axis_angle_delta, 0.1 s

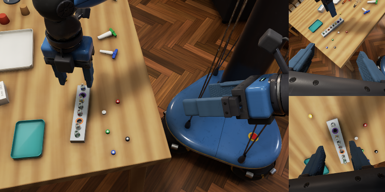R 495 -457 108, 0 0 -100, -28 96 0, 54. L 507 -164 213, -3 -80 -60, -84 35 -42, 94. Camera 817 -186 622, -54 -17 -82, -36 93 5

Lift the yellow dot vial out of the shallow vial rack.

right position: 0.1 0.1 -1.8; rotation: 0.00 0.00 1.00 3.0; gripper: 3.6
left position: -0.3 -2.0 -1.3; rotation: -0.64 0.33 0.69 14.5; gripper: 5.4
